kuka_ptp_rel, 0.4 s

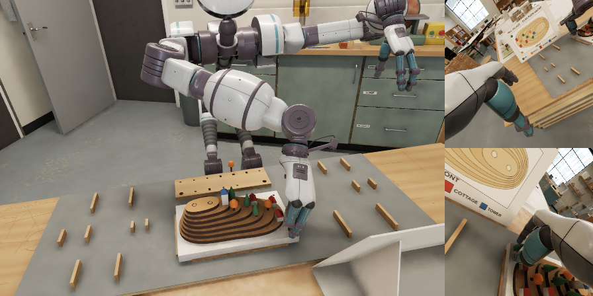R joints 135 11 -111 68 -118 72 -102, 981 9 837, 4 -19 -98, 97 -24 9, 13, tips 22 34 154, 23 81 155, 9 55 85. L joints 77 92 -18 122 84 -77 32, 605 474 1041, 0 0 -100, -100 0 0, 119, tips 21 14 152, 30 -130 154, 6 -130 154. Torso joints 280. Base. Camera 1500 -213 1393, -85 10 -51, 15 99 -6

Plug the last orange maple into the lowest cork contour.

R: PTP_REL {A1 1.25, A2 0.36, A3 0.61, A4 0.55, A5 0.83, A6 0.91, A7 -0.75}
R: GRIP(18.5)
R: SET_thumb({thumb_x -0.2, thumb_y -2.9, thumb_z 0.0})
R: SET_index({index_x 0.1, index_y 3.8, index_z 0.0})
R: SET_middle({middle_x 0.1, middle_y -0.2, middle_z 4.6})
L: PTP_REL {A1 0.01, A2 0.15, A3 -0.04, A4 0.06, A5 0.08, A6 0.12, A7 0.03}
